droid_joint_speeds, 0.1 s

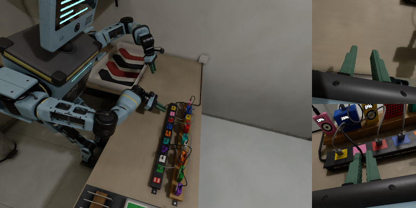R joints 106 -2 -102 85 14 -83 -76, 609 91 68, 90 2 -44, 0 -100 -5, 9. L joints 138 71 -101 124 86 -81 -133, 471 331 171, 30 -2 -95, -9 -100 -1, 26. Torso joints 381. Base. Camera 642 -519 767, -10 67 -73, 97 24 9

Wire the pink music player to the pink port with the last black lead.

[-0.13, -0.11, 0.18, -0.63, -0.05, 0.66, 0.14, 1.00, 0.00, 0.00, 0.00, 0.00, 0.00, 0.00, 0.00, 0.76, 0.000, 0.000, 0.000, 0.00]
